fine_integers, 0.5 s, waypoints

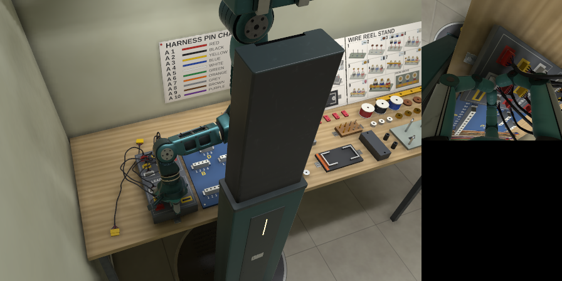R 48 232 836, 17 -1 -98, 98 -4 17, 9, tips 0 -5 130, 14 8 137, -14 8 138. Base. Camera -630 386 1924, 61 -26 -75, -38 -93 2
4806,23185,83586,21658,20856,1750,857,0,-531,13048,1409,813,13717,-1401,809,13754,0,0,0

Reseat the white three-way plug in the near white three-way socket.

4734,23206,83328,21931,20370,2930,0,0,-422,12945,-293,-187,12368,349,-191,12354,0,-1,0
